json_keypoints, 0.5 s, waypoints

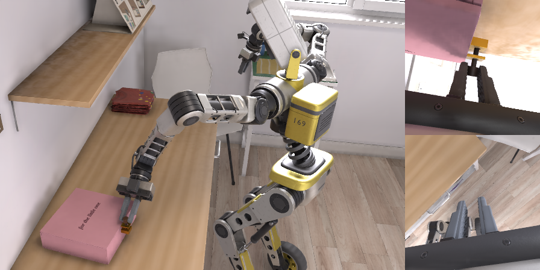R 394 -248 251, 30 2 -95, 6 -100 0, 18. L 187 663 92, -35 77 -53, -92 -40 2, 17. Base. Camera -556 1301 1002, 51 -68 -53, -78 -63 6
{"right": {"points": [358.4, -250.3, 365.1, 393.0, -228.5, 250.7, 395.2, -266.9, 250.5]}, "left": {"points": [229.8, 569.8, 155.0, 170.6, 655.3, 92.3, 204.2, 670.1, 91.5]}, "base": [0.0, 0.0, 0.000]}

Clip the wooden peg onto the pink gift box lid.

{"left": {"points": [229.6, 569.8, 150.4, 172.8, 656.4, 87.7, 202.0, 669.2, 87.0]}}
